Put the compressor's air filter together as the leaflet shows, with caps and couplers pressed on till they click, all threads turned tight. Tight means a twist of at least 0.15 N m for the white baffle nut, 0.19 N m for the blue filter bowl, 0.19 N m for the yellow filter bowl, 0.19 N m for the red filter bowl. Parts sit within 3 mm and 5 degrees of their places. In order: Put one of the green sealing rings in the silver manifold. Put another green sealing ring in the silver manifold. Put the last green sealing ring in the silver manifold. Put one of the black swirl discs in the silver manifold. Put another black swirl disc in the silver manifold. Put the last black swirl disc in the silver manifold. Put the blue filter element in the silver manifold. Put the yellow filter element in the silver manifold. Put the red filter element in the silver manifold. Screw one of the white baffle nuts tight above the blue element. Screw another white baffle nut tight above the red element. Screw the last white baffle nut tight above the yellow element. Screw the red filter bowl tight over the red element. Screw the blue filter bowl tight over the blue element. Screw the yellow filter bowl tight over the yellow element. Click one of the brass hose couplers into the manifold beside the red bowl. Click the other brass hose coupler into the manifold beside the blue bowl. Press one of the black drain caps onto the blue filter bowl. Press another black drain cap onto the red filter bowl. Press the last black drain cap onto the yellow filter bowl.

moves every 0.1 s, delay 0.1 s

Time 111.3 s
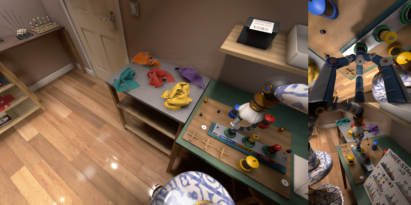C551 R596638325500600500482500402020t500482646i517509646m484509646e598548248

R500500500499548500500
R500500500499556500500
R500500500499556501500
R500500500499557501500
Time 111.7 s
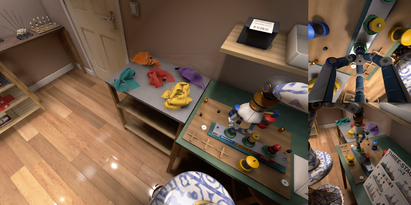C551 R596637325500600500432500427020t500482646i517508646m485509646e591544250

R500500500499557500500i486494493m512494493
R500500500499557500500
R500500500499557500500
R499500500499557501500e489497505
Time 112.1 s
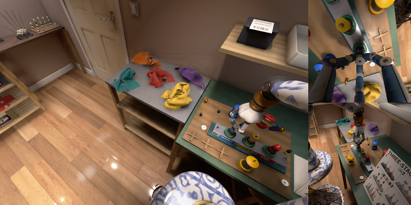C551 R596637325500600500400500505020t500482646i517508646m485509646e582540253

R499500500499557501500
R499500500499556500500
R499500500499556500500
R498501500500557500500
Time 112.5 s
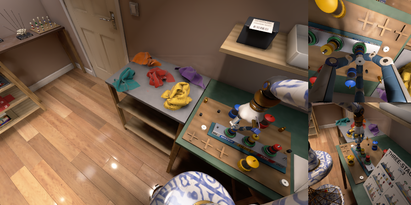C551 R596637325500600500439500579020t500482646i517508646m485508646e576538255

R498501500500557500500
R498500500499556501500t501510495i487495494
R498501500499556501500
R498501500499557500500e496499502
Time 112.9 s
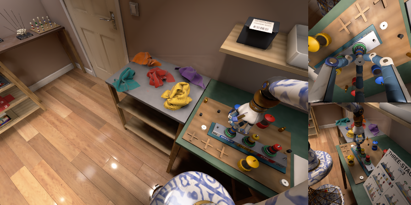C551 R596637324500600500521500598020t500482646i516509646m484509646e572537257

R498500500500557500500
R498501501500557501500
R498501501499557501500t501509496i488492494m514493493
R498501501499556500500
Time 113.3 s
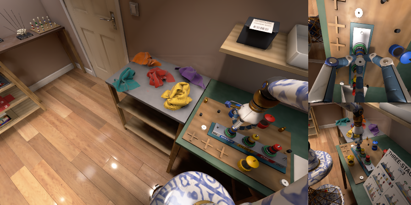C551 R596637324500600500588500547020t500483645i516510646m484509646e569536258

R498501501499557500500
R498501500500557500500
R498501501500556500500
R498501501499556501500
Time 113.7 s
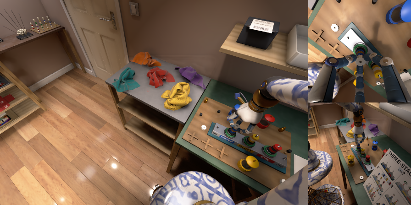C551 R595637324500600500593500463020t500483645i517509646m485510646e566536260

R499501501499557501500
R499501501499557500500t501508497i486493494m512491494e499500502
R499501500499554500500
R499501500500540500500
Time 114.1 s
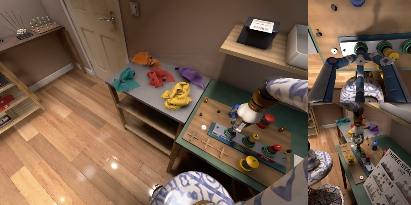C551 R595637325500600500533500406020t500483645i518509646m486510645e565536261

R498501500500525500500
R498502500500517500500
R499502500499516500500t501509496i484495493m510492494
R499502500499516501500
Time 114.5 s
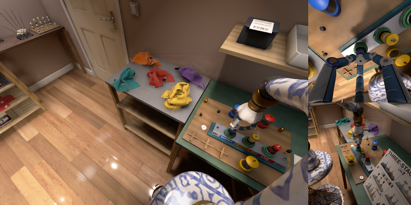C551 R595637325501600501487501401020t500483646i518509646m486509646e563536261

R499502500499516501500
R499503500499516500500
R499503500499516500500
R499502500500516499500e464504522
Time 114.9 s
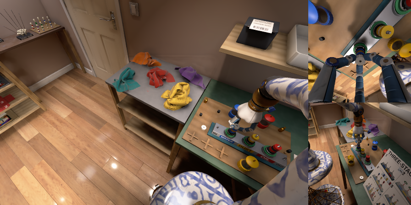C551 R595637325500600500462500408020t500482646i517509646m485508646e561536263

R499502500500517499500e462507523
R499501500499517499500e465510523
R499501500499516500500e467512524
R499501500500516499500e467515525
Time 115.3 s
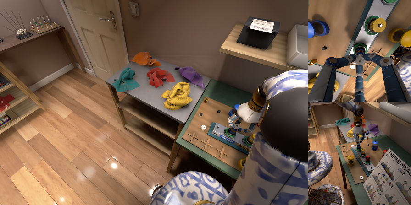C551 R595637325500600500439500421020t500482646i517509646m485508646e546539272

R499501500500512499500e475513519
Rt501509496i485494493m510494495
Rt501509496
Rt501509496
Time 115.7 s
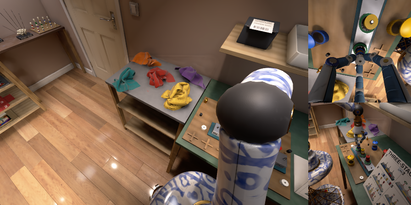C551 R595637325500600501426501433020t500482646i517509646m485508646e536543279

R499501500t501509496i486494493m510495495
Rt501504498i493497497m505497498
Rt500499500i500500501m500499500
Ri501500500m499500500
Rt500499500i501501500m498501500
Rt500498500i501501499
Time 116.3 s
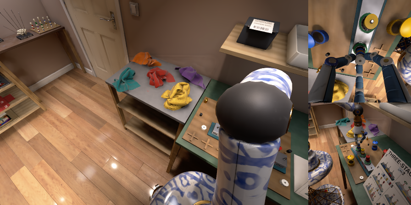C551 R595637325500600500426500432024t500480646i520510647m484508646e536543279

Rt500497500i502502500m497502500
Rt500495500i503503500m495503500
hold
Ri501501500m497503501
hold
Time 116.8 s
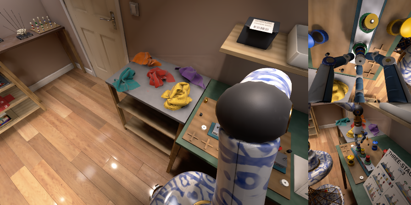C551 R595638325500600500427500432032t500476646i522512647m480511646e536543279

hold
R501499499500477500500e499501501
R501498499499452500500
R500499500499444500500
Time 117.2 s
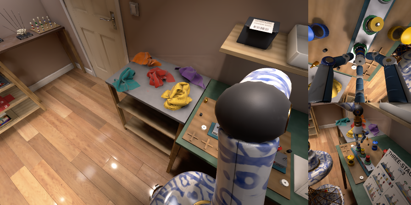C551 R595637325500600500445500416035t500475646i522513647m478513647e536543279

R501500500500443501500
R500500500500443501500
R500499500500444500500
R500500500500443500500
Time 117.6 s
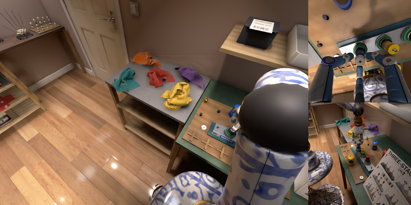C551 R595637325500600500529500404035t500475646i522513647m479513647e543540274

R500500500500443500500
R500500500500443500500
R500500500500444501500
R500500500500443501500
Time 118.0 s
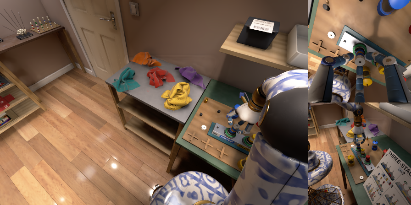C551 R595637325500600500591500459035t500475646i522513647m479513647e548538271

R500500500500443500500
R500500499500443500500
R500500500500443501500
R500500500500443501500
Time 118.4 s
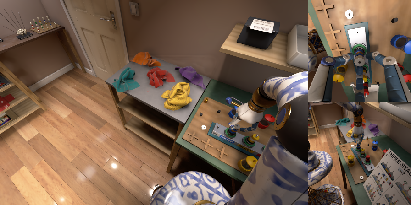C551 R595637325500600500590500544035t500475646i522513647m479513647e552537268

R500500500500443500500
R501500499500444500500
R501501500500443500500
R500500500500443500500e503500499
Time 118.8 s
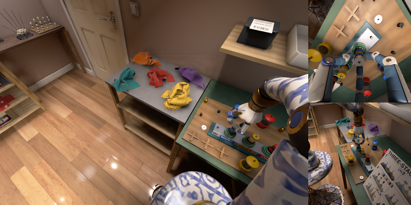C551 R596637325500600500525500597035t500475646i522513647m479513647e555537266

R500500500500444500500
R500500500500443500500
R501500500500443500500
R500500500500443500500
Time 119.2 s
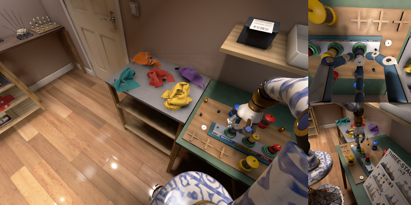C551 R596638325500600500442500582035t500475646i522513647m479513647e557536265

R500500500500443500500
R501500500500443500500
R500500500500443500500
R500500499500443500500
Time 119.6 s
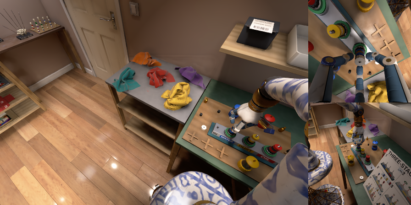C551 R596638325500600500400500509035t500475646i522513647m479513647e560536264

R500500499501445501500
R501500500501454501500e501500499
R501500500500463500500
R500500500500467500500
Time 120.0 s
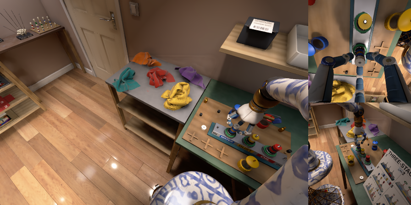C551 R596638325500600500421500438035t500475646i522513647m479513647e561536263

R500501499500471500500e515500492
R500500500500477500500e528501485
R500499500501482501500e534504481
R499499500501483501500e535506481
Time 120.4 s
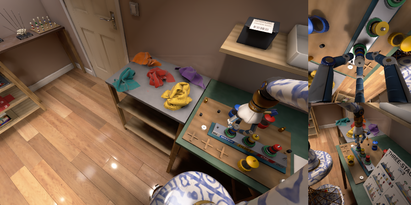C551 R596638324500600499452499412035t500475646i522513647m479513647e568537260

R499498500501483501500e536509482
R500498501501483501500e537512483
R500498501501484500500t500502500i498499500m502498500e536514485
R500499501501489500500t500505500i496498500m504497500
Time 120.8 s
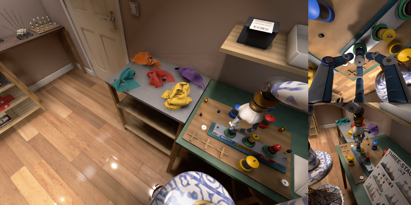C551 R596638324500600499476499403034t500475646i522513647m479513647e583541253

Ri496498500m505497500
Rt500505500i496498500m505497500e503502498
Rt500504500i496498500
Rt500504498i494497497m506496496
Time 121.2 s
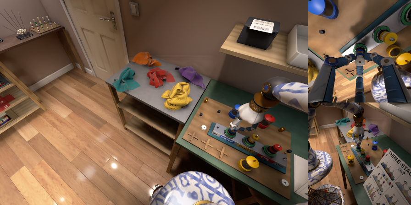C551 R596638325500600500483500401024t500480647i518510647m483510647e589543250

Rt500509495i488493493m513492492
Rt500511494i485492491m516490490
R500499500500503500500t500512494i484491491m518490490
R499499500500522500500m518490490e500500499
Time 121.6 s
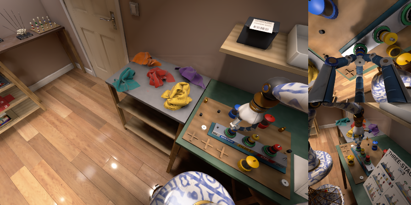C551 R596638325500600500482500402020t500482645i516509645m484509646e590543250

R499499500499544500500i485492492
R500499500499554501500t500513494i482493491m518488489
R499499500499556501500t500515493i480492489m520487487
R499499500499557500500t500517491i477491486m522485485
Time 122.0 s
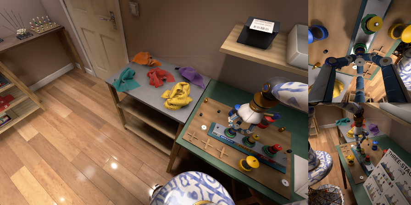C551 R596638324500600500426500432020t500482645i517507645m485510646e586542251

R499499501499557500500t500518490i476490485m523484484
R499499501499557500500
R499499501499557500500i475491485m522484484
R499499501499557500500
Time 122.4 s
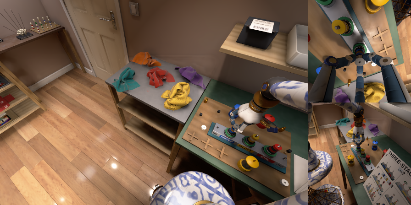C551 R596638325500600500401500513019t500483645i517507645m486510646e579539254

R499499501500557500500
R498499501500557501500
R498499501499556501500i475492485
R499499501499557501500
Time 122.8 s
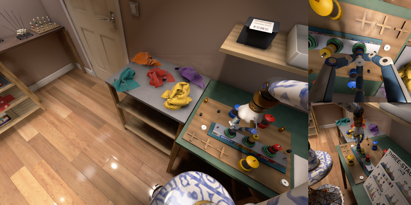C551 R596638324500600500446500584019t500482645i516507645m485509646e574537257

R499499501499557500500
R499499501499557500500
R499499501499557500500i476493486
R499499501500556500500
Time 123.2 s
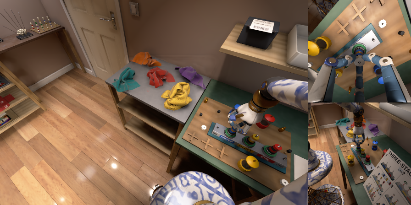C551 R596638324500600500529500596019t500482645i515507645m484509646e570537258

R499499501500556500500
R499499501500557500500e498499501
R499499501500557500500
R499499500500557501500i478490487
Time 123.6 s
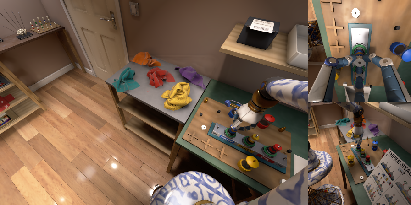C551 R596638325501600500592499540019t500483645i514509645m483508646e568537260

R499498500500557501500
R499498500499557500500
R499499500499557500500
R499499500500557500500
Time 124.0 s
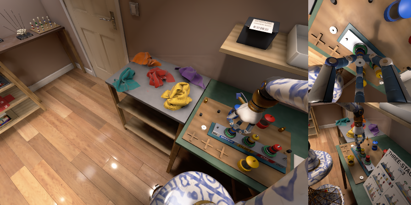C551 R596638325500600500590500456019t500484645i515509645m484509646e566536261

R499498499500557500500
R499498499499557500500
R498499500499556500500t500516491i476490485m524484483
R498499499500549500500
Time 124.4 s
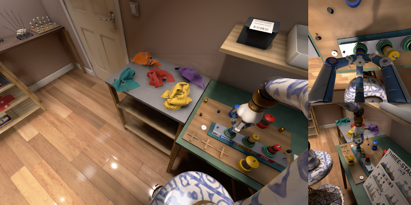C551 R596638325500600500525500403019t500483645i515509645m484510646e563536262

R498498499500540500500
R498499500500536500500
R498499500499530500500e485501508
R498499499499522500500e472502516
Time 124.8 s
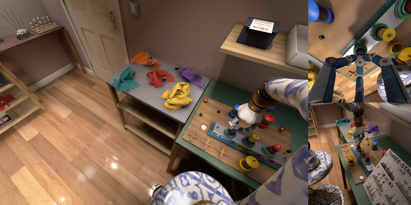C551 R596638325500600500465500406019t500483645i515508645m484509646e561536263

R498499500500518499500e466504519
R498498500500517499500e465507520
R498498500499517499500e466510522
R499498500499516499500e467512523
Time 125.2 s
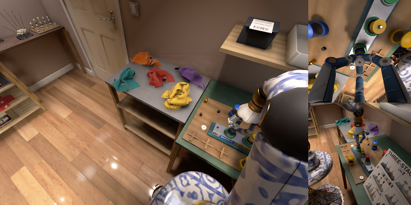C551 R596638325500600500440500420019t500483645i515508645m484509646e548538271

R499497500500515500500e470514521
R499497501500509500500
hold
Rt500517491i475492485m523485484
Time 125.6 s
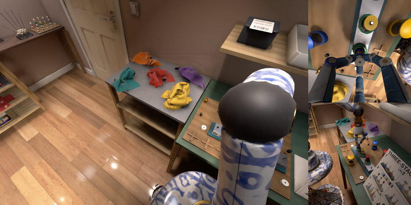C551 R596638325500600500426500433019t500483645i516508645m484509646e537543279

hold
Rt500512494i482493490m517489490
Rt500504499i495498498m505496498
Rt500499500i501500500m499500500
Rt500499500m499500500
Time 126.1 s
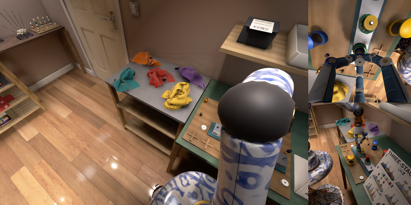C551 R595638325500600500426500433021t500482646i517509646m484510646e537543279

Rt500498499i500501499m498501499
Rt500498499i500501499
Rt500498499i501501499m498502500
Rm498501500
R500500499500494500500e496501502
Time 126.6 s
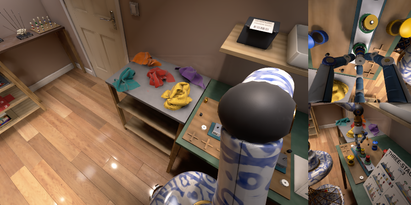C551 R595637325500600500426500432027t500479645i520510646m482511645e537543279

R500500499500473500500e498500500
R499500500500453500500t500499501i501501501m498501501
R500500500500445500500t500498502i502502501
R501500500500444500500t500497502m498501501
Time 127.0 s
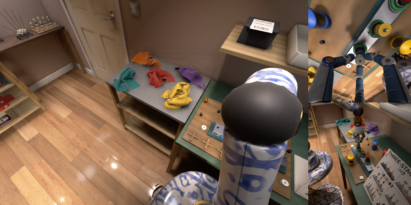C551 R595637325500600500467500406030t500478645i520511646m480511646e538542278

R500500500500443500500t500498501
R500500500500443500500m499501500
R500500500499443500500t500499500i501501500
R500500500499443500500
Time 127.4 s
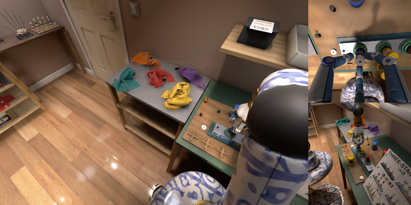C551 R595637325500600500551500414033t500475647i521512646m479512646e545539273

R500500500500444501500
R500500499500443501500
R500500500500443501500
R500500500500443500500
